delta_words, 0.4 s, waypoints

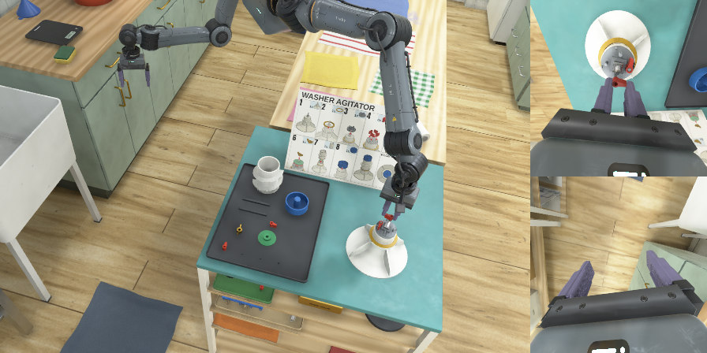R -492 1166 1521, -2 99 -15, -99 -4 -15, 94. L 427 1062 799, 0 100 0, -89 -1 47, 24. Base. Camera 1238, 3 75 66, 100 -4 0

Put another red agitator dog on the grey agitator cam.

R right 0 L down 3 tipaway 0 close 8 B500500500
